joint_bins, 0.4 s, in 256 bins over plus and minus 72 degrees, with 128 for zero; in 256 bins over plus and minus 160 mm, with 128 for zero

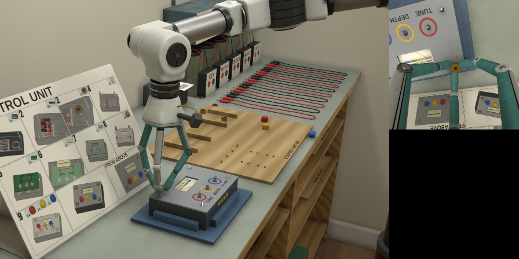R joints 79 -18 -94 44 -97 81 -164, 505 275 75, 0 0 -100, 68 73 1, 12, tips 0 -10 199, 12 8 198, -11 7 199. Torso joints 458. Base. Camera 45 1179 616, 37 -85 -37, -91 -41 5

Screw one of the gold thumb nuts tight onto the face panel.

127 128 128 127 128 128 128 0 128 128 128 128 128 128 128 128 128 128 128 128 128
